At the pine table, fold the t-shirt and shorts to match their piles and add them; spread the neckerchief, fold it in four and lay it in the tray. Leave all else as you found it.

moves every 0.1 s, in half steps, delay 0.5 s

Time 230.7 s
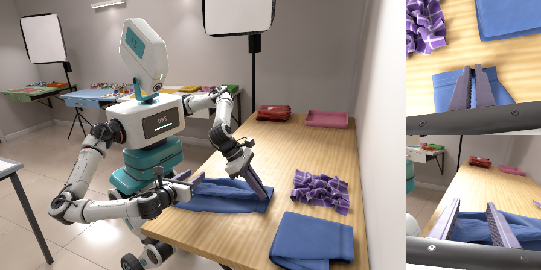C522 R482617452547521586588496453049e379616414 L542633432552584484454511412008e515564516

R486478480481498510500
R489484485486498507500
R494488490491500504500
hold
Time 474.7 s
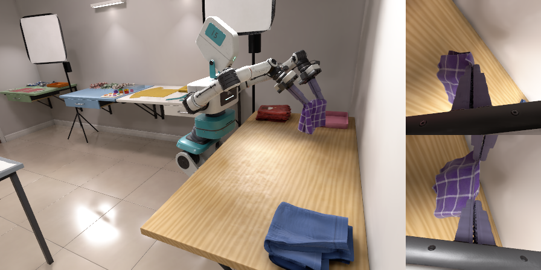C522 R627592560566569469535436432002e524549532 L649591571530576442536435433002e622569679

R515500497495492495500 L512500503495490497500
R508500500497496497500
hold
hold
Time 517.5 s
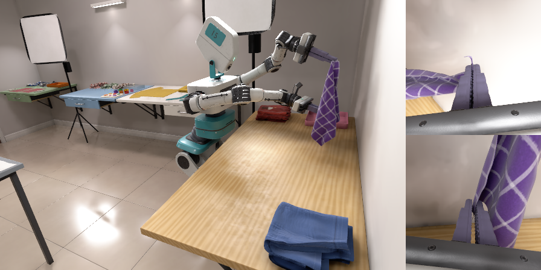C522 R646601533570525433431500428006e538568537 L642538534566537435520408468002e602550643

hold
hold
hold
hold
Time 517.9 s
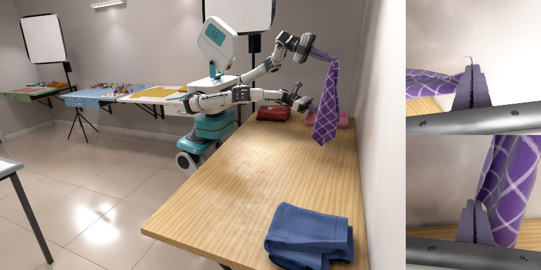C522 R646601533570525433431500428002e538568537 L642538534566537435520408468002e602550643

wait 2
R486500509505496505500 L503500505
R470498522510494510500 L506500512
R455494533510492517500e472466481 L509500516
R446496539511488523500 L512502521502498500500
R440492539511486525500 L515502526
R438490537509484525500 L514500528502500500500
R438488537505484524500 L517502533504498501500
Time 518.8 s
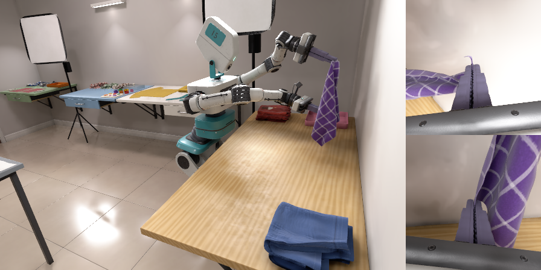C522 R644601535571528435432500426002e536566535 L642538534566537435520407468002e603550644

R439484535503484523500 L519504533
R441478532498482524500 L518504537502498500500
R442470528497480524500 L517506543501498502500e518500539
R443464524493478523500 L514506546501498502500
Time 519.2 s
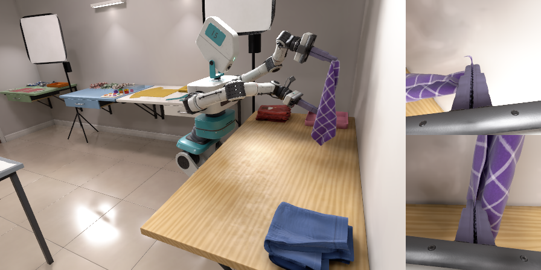C522 R632599543571544445440496420002e528559529 L645539539567538436520408467002e606551648

R446458518491478522500 L510508545501498502500
R449456515489478520500e460468497 L508510545501496502500
R452458513487478520500e462470497 L508510545501496502500
R457460510485476519500e468476497 L502510544503498503500
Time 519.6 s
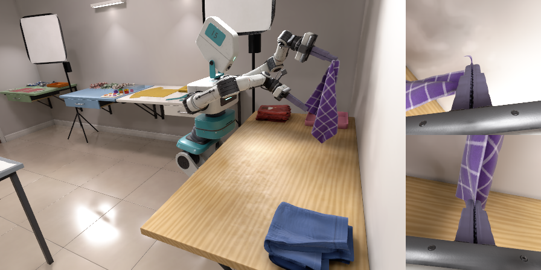C522 R618595550569557455453487413002e519553526 L649539547567539437521409466002e610551655

R461462507486476517500 L498512543503498503500
R465464502484478515500 L493512539503496503500
R467466499481478512500 L489512540503496505500
R470468495479476512500 L485512540
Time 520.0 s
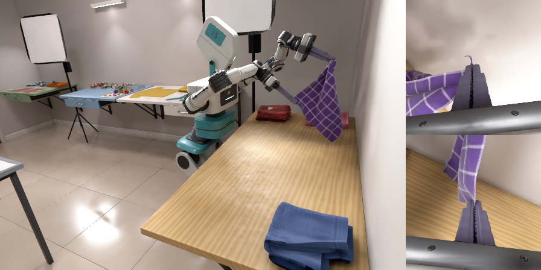C522 R606586555566564462472474408002e511546525 L651541558568541439523409465002e613553664

R471472493479476512500 L481512539503498503500
R473472494479478510500 L477514538503496505500
R473472494477478509500 L473512539503496505500
R471474493477478509500 L468514540503496505500
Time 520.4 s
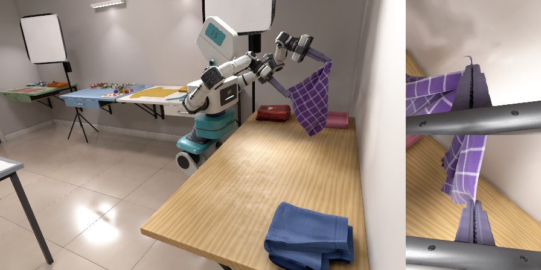C522 R598577556565568465493460408002e504543524 L650544567569543442526410464002e615554671

R469474493477478509500 L462516540503496505500
R467478492479478510500 L454516541505496505500
R467480492479480510500 L449516544505496505500e495488521
R467480492480480508500 L445516543503496505500
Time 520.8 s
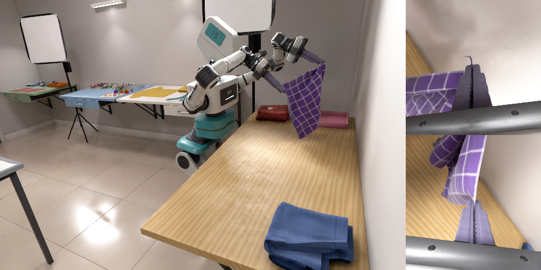C522 R591571555566568466513446417002e498542522 L646547576569546444529412463002e616554677

R469484493482482508500 L443516542503496505500
R473486494482484506500 L442516540505498505500
R474486496482486506500 L442516540505498505500
R474488498484486507500 L442514540505496505500e481470518
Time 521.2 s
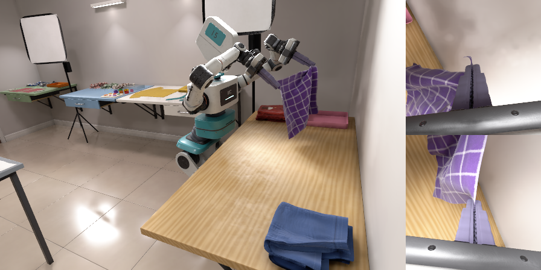C522 R584565553567566466530435431002e492541521 L636550585569549447533414462002e616553682

R475490500484488507500 L440514537505496505500e470454530
R475490502483488504500 L438514537504496507500e468452532
R476492505483490504500 L440514537504496509500e467454529
R481496504487492505500 L445512534506496508500e465458527
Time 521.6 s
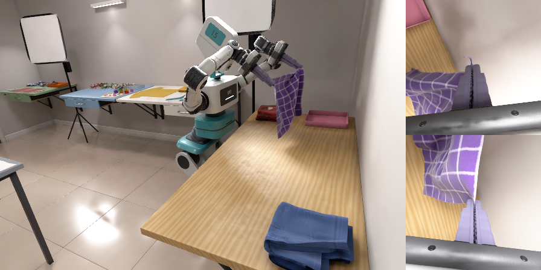C522 R577562552568565466542427446002e486542519 L624553595568553449536415461002e615551684

R485496505489494504500 L454510530504498507500e468466523
R488496506491496502500 L464508521503498505500e476474515
R491498504493498503500 L476504515503498505500e484482509
R496500501496498501500 L488502507e491490504
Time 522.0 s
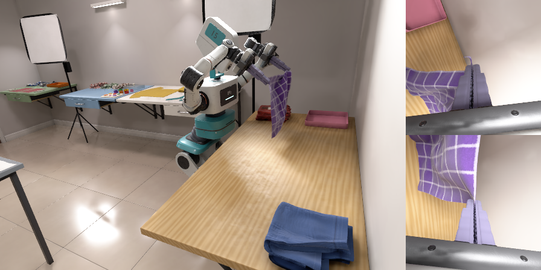C522 R572559552569563464550423460002e483541519 L610556603568556453540418460002e608541691

hold
hold
hold
L500500500
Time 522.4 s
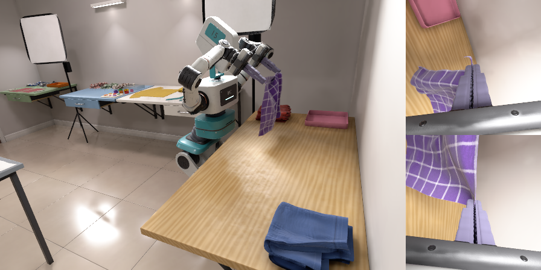C522 R568558553569562462553421468002e482540520 L601558609567560456544421458002e603535695

hold
hold
hold
hold
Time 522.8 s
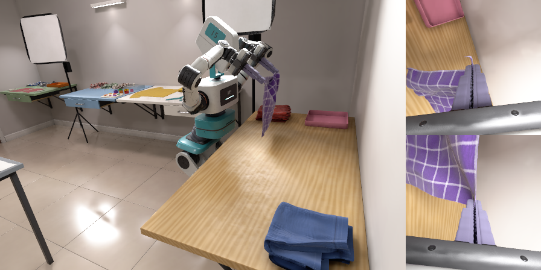C522 R568558553569561462553421470002e482540520 L600559610566562457545422458002e602535695

hold
hold
hold
hold
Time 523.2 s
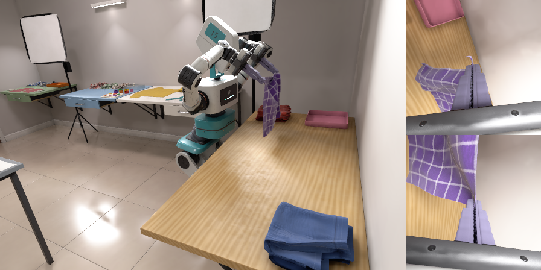C522 R568558553569561462553421470002e482540520 L600559610566562457545422458002e602535695

hold
hold
hold
hold
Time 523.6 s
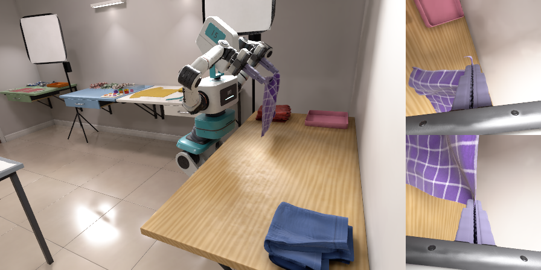C522 R568558553569561462553421470002e482540520 L600559610566562457545422458002e602535695

hold
hold
hold
hold
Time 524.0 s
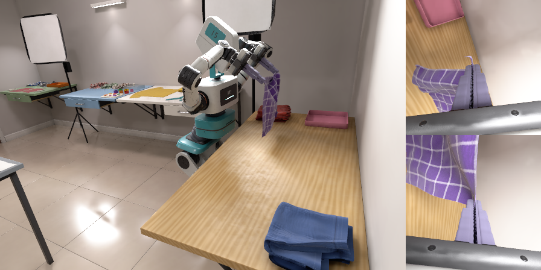C522 R568558553569561462553421470002e482540520 L600559610566562457545422458002e602535695

hold
hold
hold
hold
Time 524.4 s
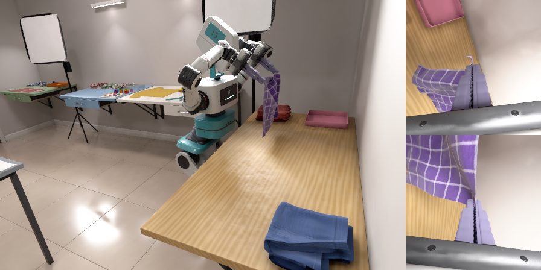C522 R568558553569561462553421470002e482540520 L600559610566561457545422458002e602535695

hold
hold
hold
hold
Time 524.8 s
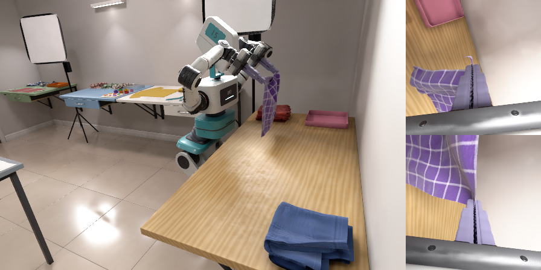C522 R568558553569561462553421470002e482540520 L600559610566561457545422458002e602535695

hold
hold
hold
hold
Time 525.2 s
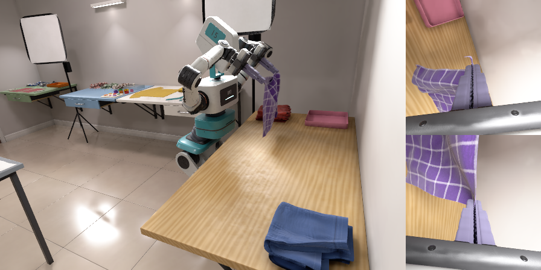C522 R568558553569561462553421470002e482540520 L600559610566561457545422458002e602535695

hold
hold
hold
hold
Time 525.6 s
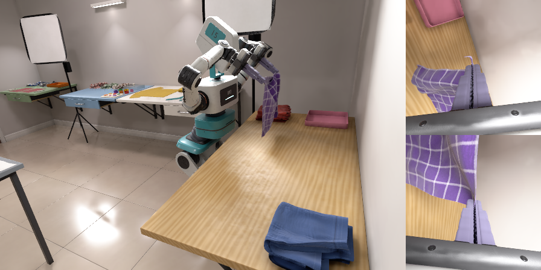C522 R568558553569561462553421470002e482540520 L600559610566561457545422458002e602535695

hold
R500502500 L500502500
R500512498501500502500 L500516500504502501500e494498507
R499524496504500507500 L502534500507502504500e493498513
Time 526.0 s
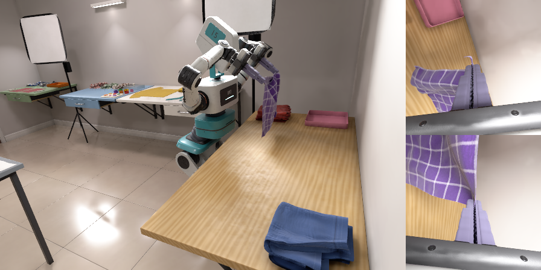C522 R568558553569561462553421470002e482540520 L600559610566561457545422458002e602535695

R501538494506500510500 L506548499511504507500e503506505
R507546496507500512500 L509556498515504508500e513512497
R512548493506500512500 L513560495513504507500
R517546490504500509500e510512494 L518556492509504506500
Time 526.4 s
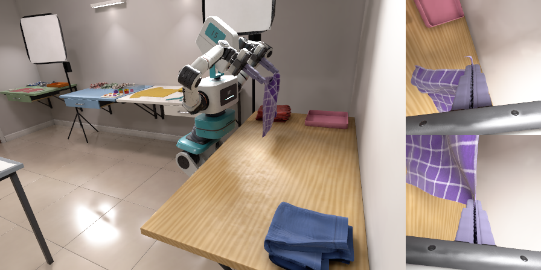C522 R568559553569562462554421470002e482541520 L600559610566562457545422457002e602534696

R528538484503500507500 L528546486505502505500
R538530478503500505500 L539536480503498505500
R545528475 L547530476501498504500
R545526473501500502500 L547528474499498504500
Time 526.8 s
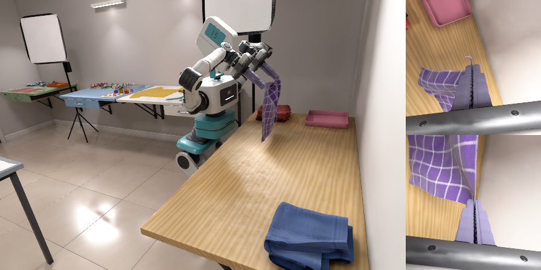C522 R569568552564569465560427466002e484544518 L601570609562568461547428449002e604537696

R545526475 L545528475
R545526475501500502500 L547528476500498502500
R545528473 L547528476499496504500
R545528473 L545528475499496504500
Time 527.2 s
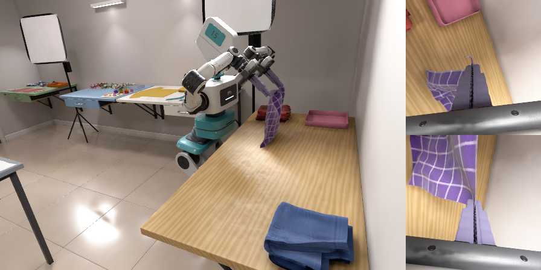C522 R576576548560573466563431464002e488547516 L608580606558572463550432446002e608542694

R543530475501500502500e519510498 L543528475497496503500
R543530475 L545530475497496503500
R545530475 L545530475497496503500
R542532477500500500500 L545532475497494503500
